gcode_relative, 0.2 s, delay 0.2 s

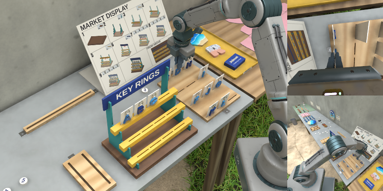R 333 -515 866, 3 -5 -100, -64 77 -6, 3. Base. Camera 516 672 1895, -2 -70 -71, -100 3 0

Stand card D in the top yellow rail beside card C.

G91 G1 X-0.1 Y1.0 Z9.6 A0.0 B0.0 C0.0 S0.2
